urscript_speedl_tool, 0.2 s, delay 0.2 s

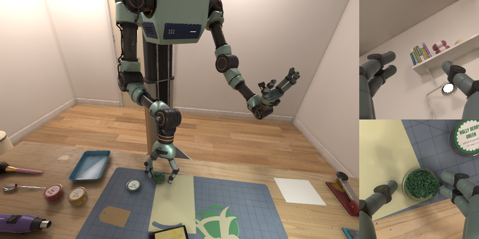R -52 519 434, -11 95 -28, -93 0 37, 63, tips 0 -41 145, 12 39 147, -12 39 146. L 379 162 587, -16 -83 -53, -89 35 -28, 68, tips 0 43 146, 12 -42 147, -12 -42 147. Camera 542, 2 51 86, 100 -4 0

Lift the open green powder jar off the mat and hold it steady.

speedl(in_tool([0.003, -0.001, -0.016, 0.00, 0.00, 0.00]), a=5) # right
rq_move(134) # right
set_thumb([0.000, 0.019, 0.000]) # right
set_index([0.000, -0.014, 0.000]) # right
set_middle([0.000, -0.018, 0.000]) # right
speedl(in_tool([0.000, 0.000, 0.000, 0.00, 0.00, 0.00]), a=5) # left
rq_move(117) # left
set_thumb([0.000, 0.000, 0.000]) # left
set_index([0.000, 0.000, 0.000]) # left
set_middle([0.000, 0.000, 0.000]) # left
